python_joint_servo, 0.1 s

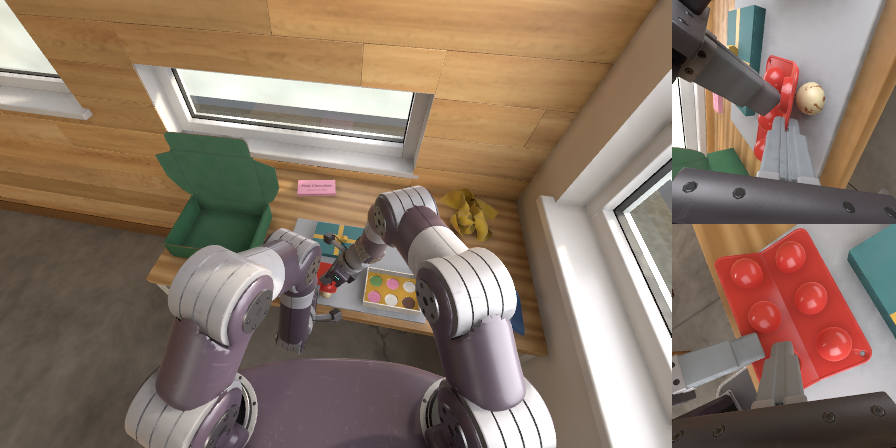R joints -17 54 38 73 -94 -30 -126, 442 45 59, 4 53 -85, 88 -41 -22, 0. L joints -25 48 71 79 13 -72 95, 412 76 51, 80 -14 -58, -57 10 -82, 2. Torso joints 777. Base. Camera 17 2 895, 60 2 -80, 3 -100 0
right.servo_j([-0.303, 0.947, 0.663, 1.268, -1.643, -0.515, -2.204])
right.gripper.move(0.000)
left.servo_j([-0.444, 0.836, 1.241, 1.377, 0.234, -1.257, 1.652])
left.gripper.move(0.002)
torso.move(0.777)
base.move(0.000, 0.000, 0.000)

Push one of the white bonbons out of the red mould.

right.servo_j([-0.307, 0.952, 0.593, 1.288, -1.728, -0.520, -2.103])
left.servo_j([-0.445, 0.835, 1.242, 1.374, 0.236, -1.267, 1.656])
left.gripper.move(0.000)
